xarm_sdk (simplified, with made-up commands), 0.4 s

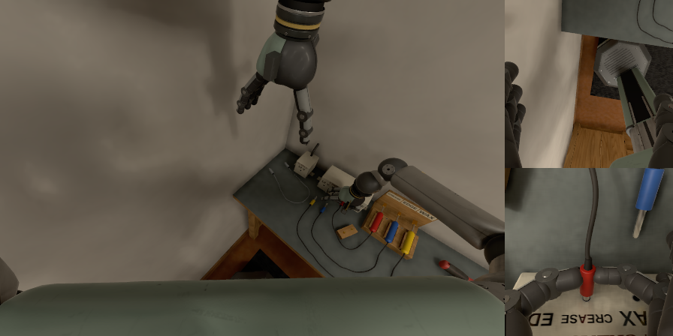R 458 -418 32, 13 -5 -99, 59 81 4, 6, tips 0 -14 127, 23 79 145, 0 10 129, -23 77 145. L 421 -53 535, 6 8 -100, -65 -75 -10, 126, tips 0 76 145, 23 -74 147, 0 -74 147, -23 -74 147. Base. Camera 127 -2 752, 61 -1 -80, -2 -100 0
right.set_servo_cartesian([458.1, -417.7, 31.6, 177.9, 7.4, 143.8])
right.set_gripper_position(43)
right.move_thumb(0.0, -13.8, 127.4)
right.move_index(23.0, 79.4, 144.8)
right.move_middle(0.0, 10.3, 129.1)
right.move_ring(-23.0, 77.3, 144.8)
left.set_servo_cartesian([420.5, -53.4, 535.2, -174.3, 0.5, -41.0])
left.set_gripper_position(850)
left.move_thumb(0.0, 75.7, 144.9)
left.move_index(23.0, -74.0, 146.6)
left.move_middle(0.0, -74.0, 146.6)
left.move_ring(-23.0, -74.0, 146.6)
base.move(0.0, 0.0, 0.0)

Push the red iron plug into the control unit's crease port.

right.set_servo_cartesian([474.0, -433.7, 32.2, 177.9, 7.8, 143.5])
right.set_gripper_position(0)
right.move_thumb(0.0, 2.9, 116.4)
right.move_index(23.0, 79.0, 145.0)
right.move_middle(0.0, -15.7, 109.0)
right.move_ring(-23.0, 77.4, 144.7)
left.set_servo_cartesian([421.8, -54.2, 534.4, -174.3, 0.7, -41.0])
base.move(-0.1, 0.1, 0.0)
